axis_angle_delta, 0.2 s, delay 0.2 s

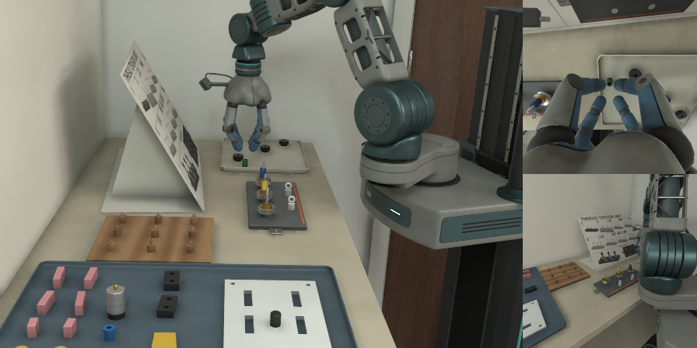R 360 -279 67, 0 0 -100, -90 -44 0, 26, tips 0 -23 158, 23 0 157, 0 22 157, -23 0 158. Base. Camera 873 1170 504, -34 -89 -32, -94 34 4

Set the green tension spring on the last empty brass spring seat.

position: 0.1 0.0 -3.6; rotation: -0.88 -0.39 0.27 0.1; gripper: 2.6; thumb: 0.0 0.0 0.0; index: 0.1 0.0 0.0; middle: 0.0 0.0 0.0; ring: 0.0 0.0 0.0
base: 0.0 0.0 0.0
